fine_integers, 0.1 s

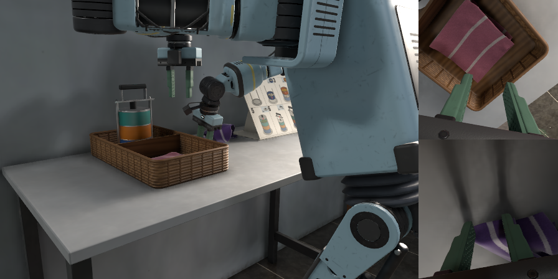R 541 22 19, 25 -2 -97, 97 0 25, 35. L 379 241 224, 0 0 -100, -86 -50 0, 40. Base. Camera -379 793 304, 74 -64 -22, -66 -76 0
54108,2235,1925,20771,20769,2384,3510,37905,24094,22403,-27204,15616,-18,4000,0,0,0

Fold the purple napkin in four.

52604,1878,1126,20788,20775,2295,3617,37964,24088,22438,-27197,15614,-15,4000,-23,16,4
